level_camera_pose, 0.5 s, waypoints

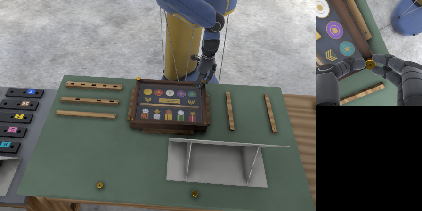R 241 1033 988, 0 100 1, 58 0 82, 12, tips 0 -19 158, 15 16 160, -15 16 160. Base. Camera 1094, 1 78 63, 100 -1 0
R560758497500600501558500582012t500500500i500500500m500500500 B500500500

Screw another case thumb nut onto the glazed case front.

R560759498500600501600500500000t500504498i500497499m500496499
